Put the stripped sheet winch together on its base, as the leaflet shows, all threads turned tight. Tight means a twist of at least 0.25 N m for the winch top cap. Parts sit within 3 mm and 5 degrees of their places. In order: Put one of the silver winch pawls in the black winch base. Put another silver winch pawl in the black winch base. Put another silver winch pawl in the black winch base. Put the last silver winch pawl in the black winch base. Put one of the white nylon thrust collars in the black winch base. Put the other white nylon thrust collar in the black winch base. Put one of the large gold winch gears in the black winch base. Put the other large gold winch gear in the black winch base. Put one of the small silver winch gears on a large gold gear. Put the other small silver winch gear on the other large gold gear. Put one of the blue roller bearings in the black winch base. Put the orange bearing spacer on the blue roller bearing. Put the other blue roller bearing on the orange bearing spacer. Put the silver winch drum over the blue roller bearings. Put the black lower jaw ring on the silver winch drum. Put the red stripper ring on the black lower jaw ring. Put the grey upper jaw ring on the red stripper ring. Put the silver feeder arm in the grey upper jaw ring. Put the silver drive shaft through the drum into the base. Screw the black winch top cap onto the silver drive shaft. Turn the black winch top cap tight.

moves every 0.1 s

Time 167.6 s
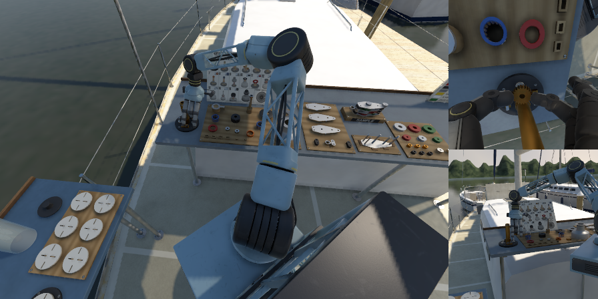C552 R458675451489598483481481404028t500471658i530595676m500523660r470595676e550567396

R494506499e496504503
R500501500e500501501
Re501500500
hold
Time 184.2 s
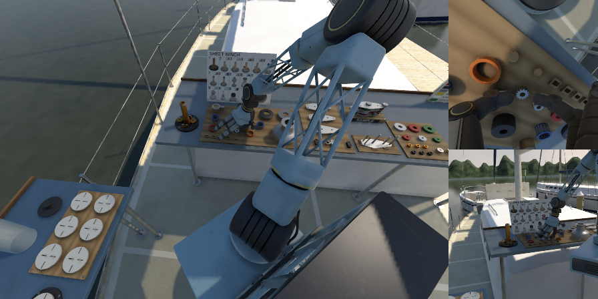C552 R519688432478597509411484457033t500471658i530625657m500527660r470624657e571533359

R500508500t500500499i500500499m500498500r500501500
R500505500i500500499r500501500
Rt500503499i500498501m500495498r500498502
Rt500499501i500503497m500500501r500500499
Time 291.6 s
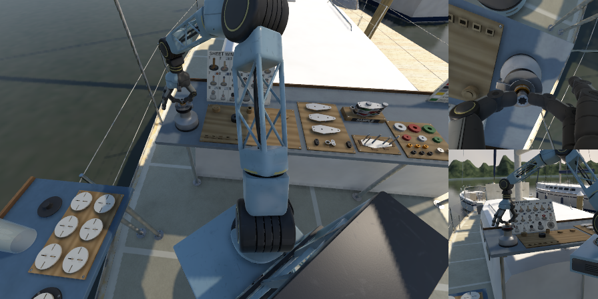C552 R444653451496600499401496484015t500478657i530595676m500517660r470596675e517535374

hold
R500501500
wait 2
Rt500506497m500489495
R500500500t500500501m500499500
R500499500t500499500m500500501
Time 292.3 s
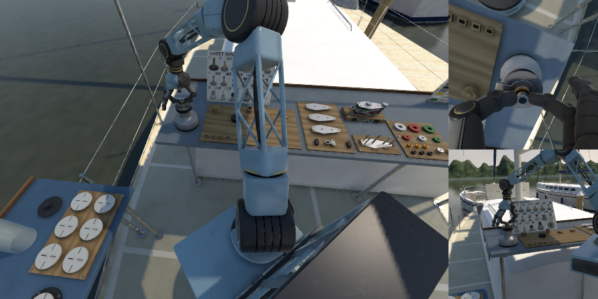C552 R444653452496600499401496484017t500478657i530595676m500518660r470596675e517535374

R501497500t500499500m500500499
R500490500t500499499m500500499
R501482500t500499499m500500499
R505479500t500495500i500505497m500505500r500505498
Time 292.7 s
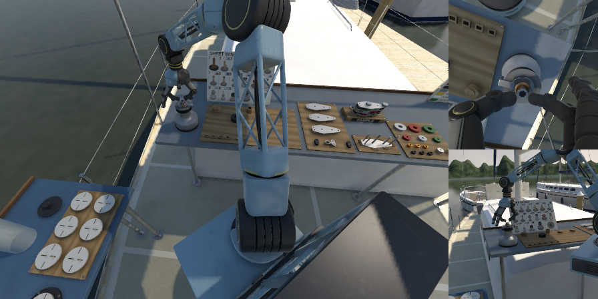C552 R445648452496600500401496484019t500476657i530595676m500519660r470596675e517533373

R511481501t500492501i500517491m500509500r500515492
R523485502t500490501i500517491m500512500r500517490
R536489503500499499500t500488503i500516490m500512501r500516489
R548495503t500488508i500511491m500512506r500514490
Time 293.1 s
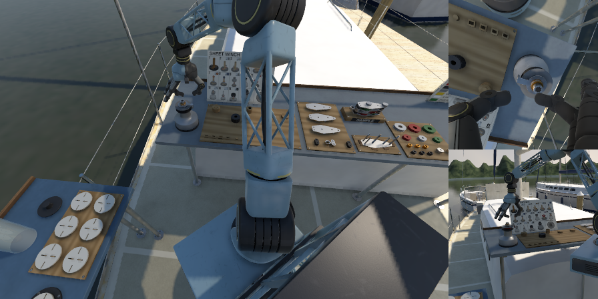C552 R456642453497600500402497483044t500465659i530615665m500532661r470615664e522529368

R556501505500498499500t500489511i500509493m500510510r500510492
R559507505t500494507i500508493m500507508r500507495
R559512505500498499500t500497504
R558516504500498499500t500497502i500502498e528500497
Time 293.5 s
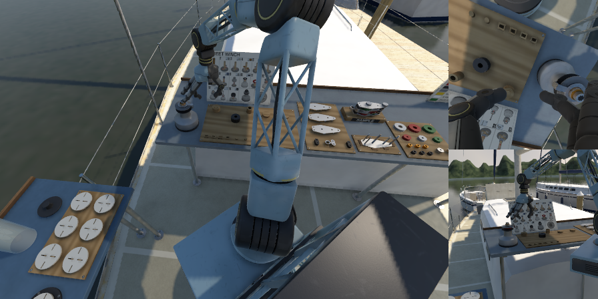C552 R482646455498600500402498480062t500456669i530621660m500541670r470624657e534526364

R557519504500498499500e527502500
R555524504500498498500t500500499e524505502
R552528504t500503497i500505496
R546532504500499499500t500503498
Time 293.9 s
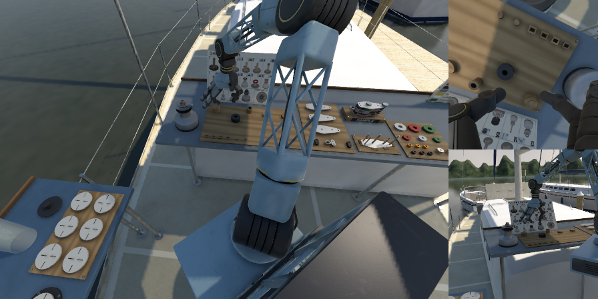C552 R503655456499600500403499478063t500455669i530623659m500541670r470624657e545528365

R540535503500498499500i500502498
R529535502
R519533501
R511528501
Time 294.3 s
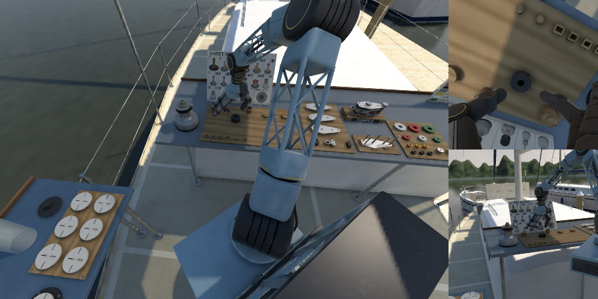C552 R517672457500600499403499476061t500457668i530625657m500541670r470624657e551534370

R505523500
R501512500
R500504499501499500500
hold
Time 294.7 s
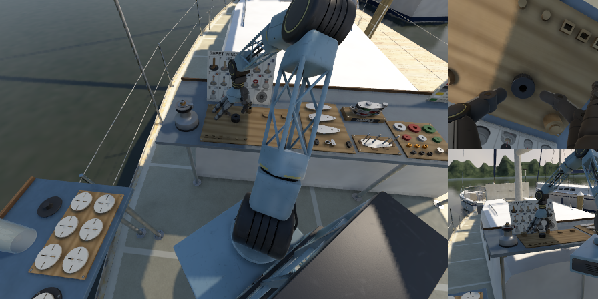C552 R518677457500600500403500475061t500457668i530625657m500541670r470624657e552537372

R500499500
R500500500
R500507500
R499514500
R499518501
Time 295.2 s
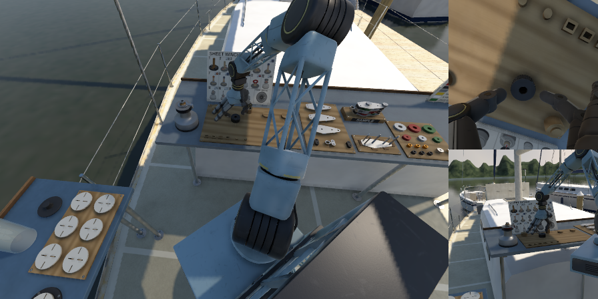C552 R518680457500600500403500475061t500457668i530625657m500541670r470624657e552538374

R500518500
R500515500
R499510500
R500504500
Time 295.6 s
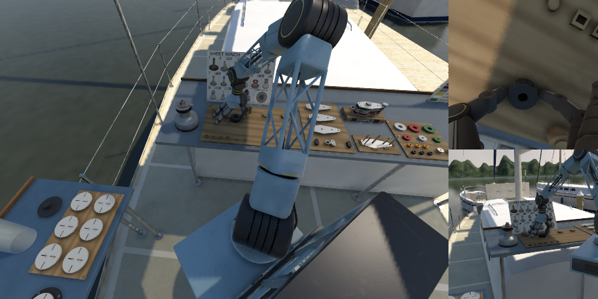C552 R518686457500600500403500475061t500457668i530625657m500541670r470624657e551541377

R500501499
hold
R500500500
Rt500501498m500498497
R500501500t500505493m500495493
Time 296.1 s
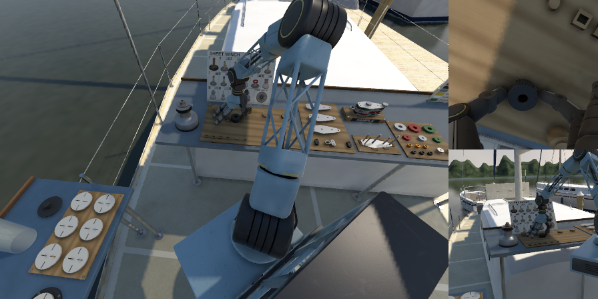C552 R518687457500600500403500475058t500458667i530625657m500540668r470624657e551541377

R500502500m500495492
R500502500t500503494m500496493
R500502500t500502501m500498501
Rt500502504i500495504m500492501r500496503
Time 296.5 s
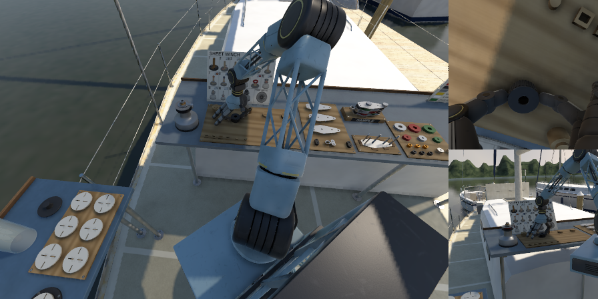C552 R518688457500600500403500475053t500461662i530625657m500537663r470624657e551542377

Rt500506504i500493506m500486499r500493506
R500497499t500508502i500493506m500485497r500492506
R500493499t500510497i500492506m500486493r500492506
R499487500t500511494i500492506m500487493r500492506
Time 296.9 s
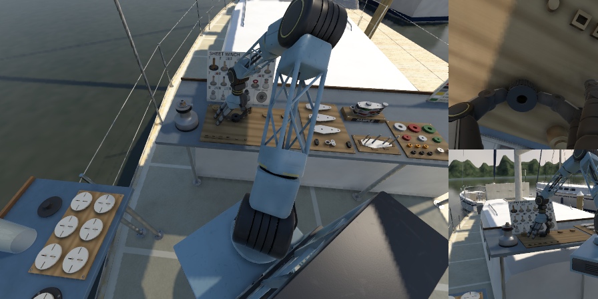C552 R518686457500600500403500475049t500461666i530615665m500533663r470614665e551541377

R497480500500498500500i500492506r500492505
R490470500500492499500i500492505m500488495r500492505
R481463498500485499500t500510496i500492505r500492505
R469461498500478500500i500492504r500492505e498489489
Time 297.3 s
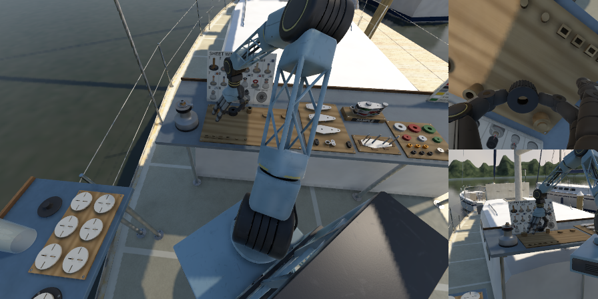C552 R512672457500600501408501460050t500462663i530605671m500534662r470605671e550536372

R459462497500473500500i500492504r500492505e497492493
R453465497499470500500
R449468496499467500500i500493503m500487496
R447472496500465500500
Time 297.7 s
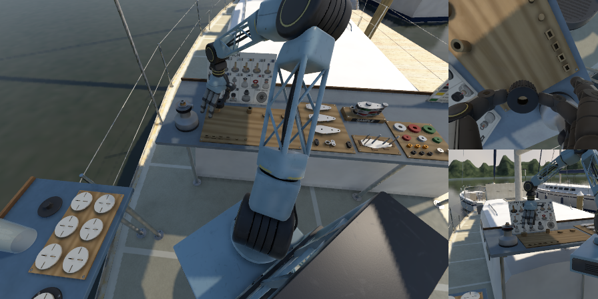C552 R491658455500600500437500422050t500461663i530597675m500534662r470598675e548533370

R446475496500465500500
R444478495500466500500
R444480496500467500500
R446483496500471500500
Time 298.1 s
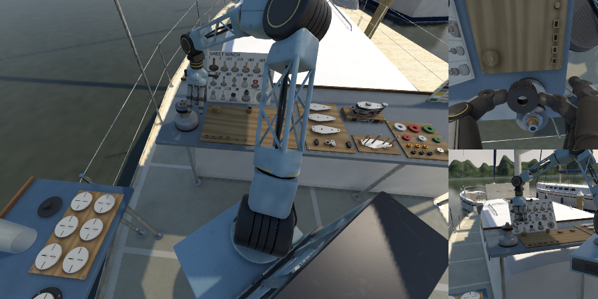C552 R470649454500600500478500402050t500461663i530595676m500534662r470598676e541535374

R449486496499475500500
R456491496499480501500
R462495497500485501500
R472500498501491501500e488510510
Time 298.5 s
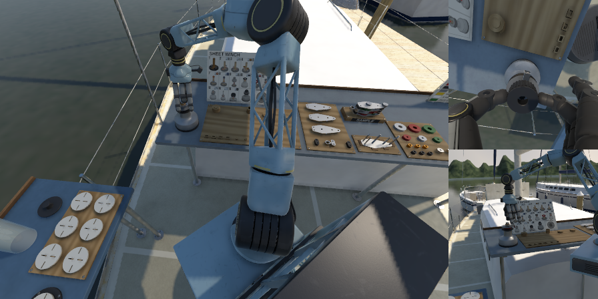C552 R448645452500600499511499401050t500461663i530595676m500534662r470598676e532540379

R479504498500495500500
R490504499500498500500
hold
hold
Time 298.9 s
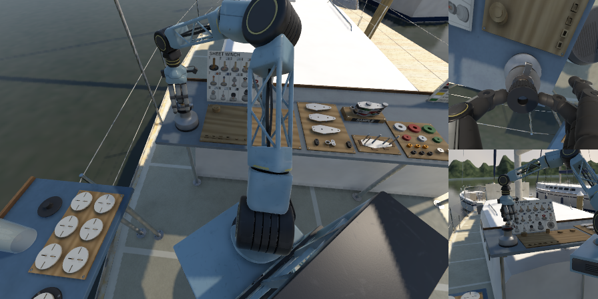C552 R445646452500600500514499401050t500461663i530595676m500534662r470598676e530542382

hold
hold
hold
R500505500
R500509500
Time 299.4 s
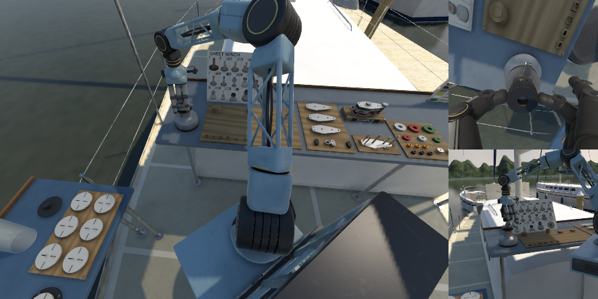C552 R445647452500600500514500401050t500461663i530595676m500534662r470598676e530542382

R500510500
R500508500
R499507500
R499506500
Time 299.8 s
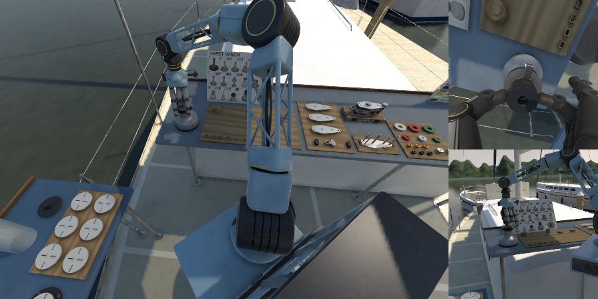C552 R445651452500600499514499401050t500461663i530595676m500534662r470598676e529544383

R500505499t500510497m500488497r500500499
R500503499
R500502500r500499500
Rr500497501
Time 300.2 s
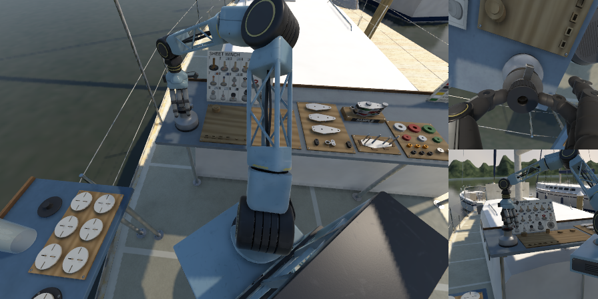C552 R445652452500600499514499401049t500462663i530595676m500534662r470597675e529544383

R500501499
hold
hold
R499501500500519500500
R499501500500539500500
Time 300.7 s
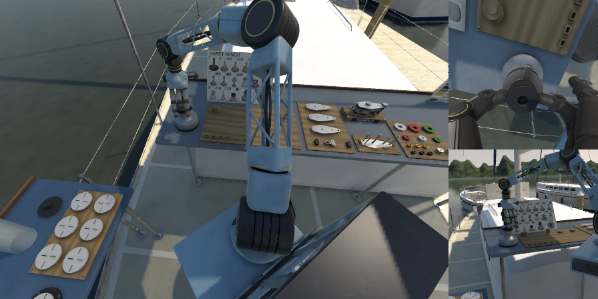C552 R444653452500600499503499400049t500462663i530595676m500534662r470595676e528544383

R499501500501547500500
R499501500501547500500
R499501500500547500500e486490491
R499501501500547500500
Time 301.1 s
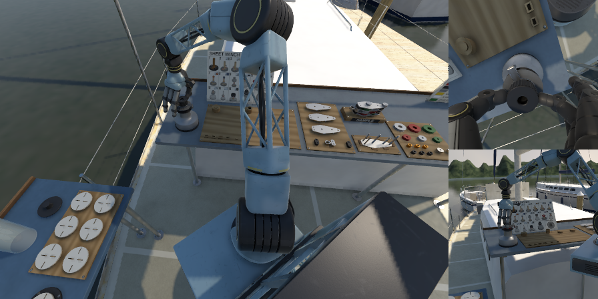C552 R444652452500600500445500417049t500462663i530595676m500534662r470595676e522538378

R500501501500547500500
R500501501500546500500
R500501501500546500500
R500501501500546500500
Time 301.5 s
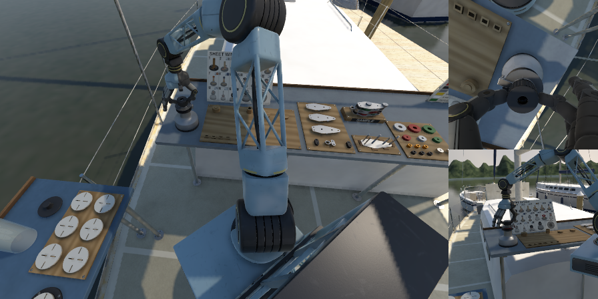C552 R444653452499600500402499481049t500462663i530595676m500534662r470595676e515535374

R500501501500547500500
R500501501500547500500e486495492
R501501500500546500500
R501501500500546500500
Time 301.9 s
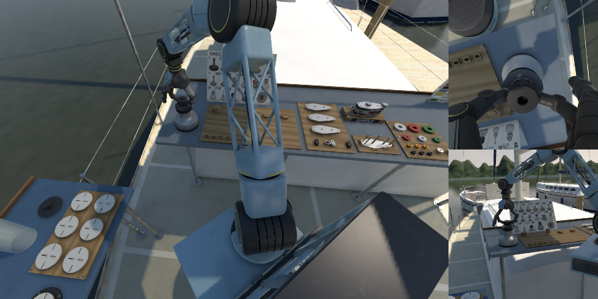C552 R444653452499600501413499549049t500462663i530595676m500534662r470595676e508532370

R501501500500546500500
R501501500500546500500
R501501500500547500500
R501501500500547500500
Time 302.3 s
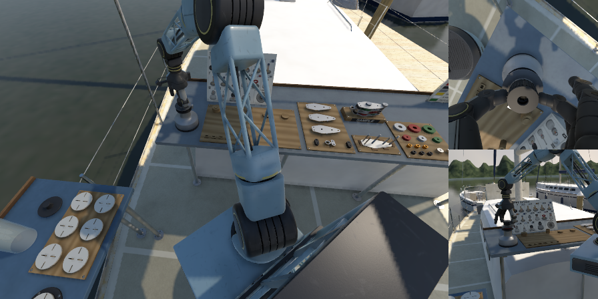C552 R445653452500600501466499594049t500462662i530595676m500535662r470595676e501530366

R502501500500546500500
R502501500500546500500e488500495
R502502500500546500500
R502502499500546500500
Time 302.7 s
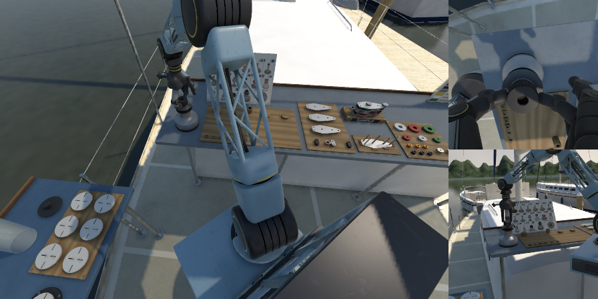C552 R445652452500600501534499594049t500462663i530595676m500534662r470595676e495529362

R501501499500546500500
R501502499500547500500
R502502499500547500500
R502502499500546500500
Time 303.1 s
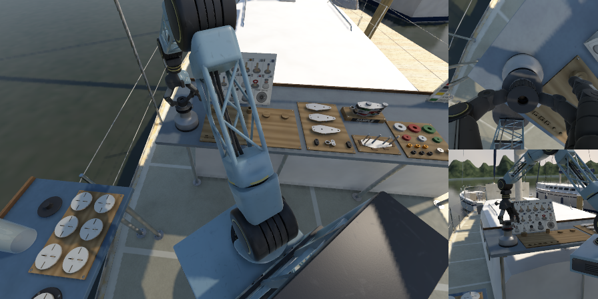C552 R445652452501600501587499549049t500462663i530595676m500535662r470595676e488529359

R502502499500546500500
R501502499500546500500
R501502499500546500500e488502495
R501502499500547501500
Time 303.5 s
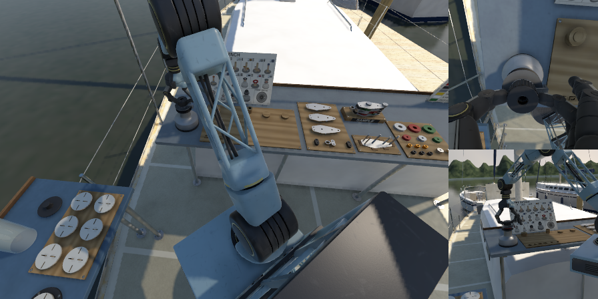C552 R445652452501600500598499481049t500462663i530595676m500534662r470595676e481530356

R501502499500546501500
R501502499500530500500
R501502499500512500500
hold
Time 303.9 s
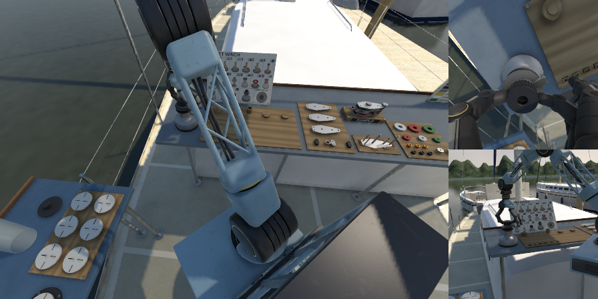C552 R445652452500600500580500440049t500462663i530595676m500534662r470595676e477531354

hold
R501501499t500508498m500490498
R501500499t500504499m500496500
R501499499t500500501m500500501
R501498499500496500500t500499501m500500501
R501498499500480500500t500501500m500501502
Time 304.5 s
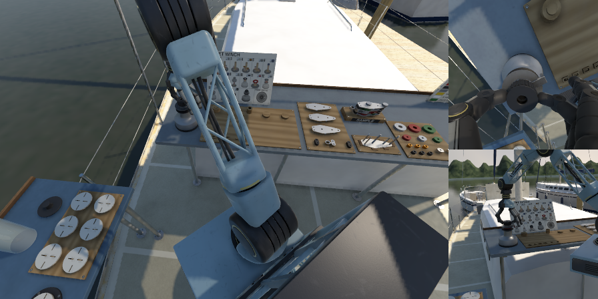C552 R445652452500600500580500440052t500460664i530595676m500535663r470595676e478530354

R501497500500463500500t500501501m500501503
R501498500500455500500t500498504m500502504
R501499500500454500500m500502504
R500500500500454500500m500501502
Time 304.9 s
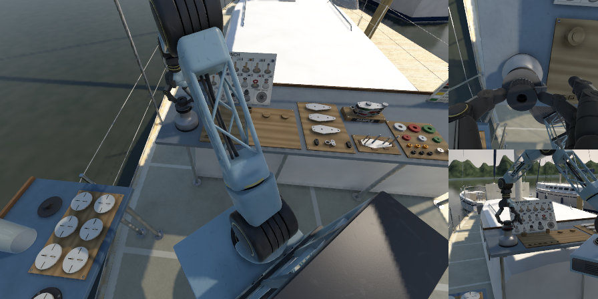C552 R445651452500600500599500490056t500458667i530595676m500537667r470595676e483529356

R500500500500454500500i500504498r500504498
R500500500500455500500t500501499i500515492m500501500r500515492
R500499500500455500500t500501498i500517491m500502500r500517491e517500509
R500499501500455500500i500516490r500516490
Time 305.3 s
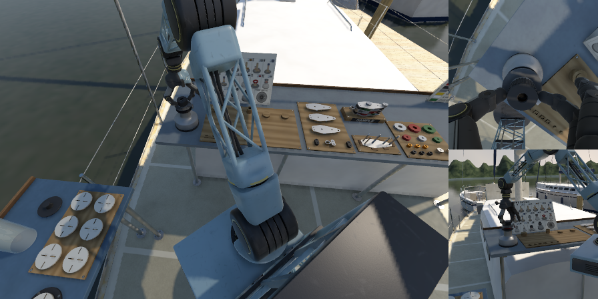C552 R445651452501600500578499562058t500458668i530607670m500539668r470607670e490529359

R500500501500455500500i500514490r500514490
R500500500500455500500t500500499i500512491r500512491
R500500500500455500500
R500500501500455500500i500504496r500505496
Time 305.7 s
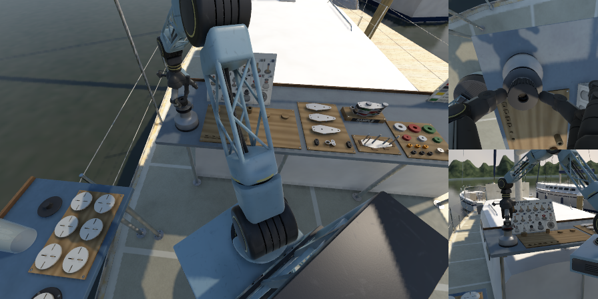C552 R445651452500600501529499596058t500458667i530621660m500540668r470621660e496529362

R499500501500455499500i500502498
R499500500500455499500
R500500500499455500500e518503510
R500499500499455500500
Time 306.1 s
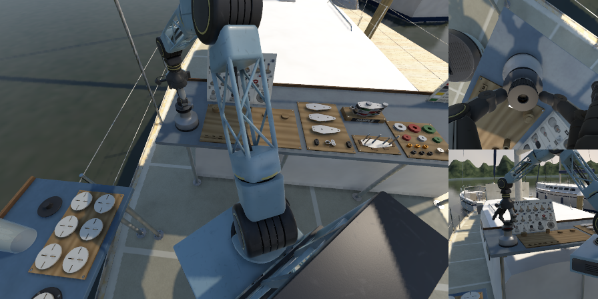C552 R445651452500600501454499589058t500458666i530624657m500540668r470625657e502530366

R500499500500455500500
R499500499500455500500
R499500500500455500500
R500500501500455500500
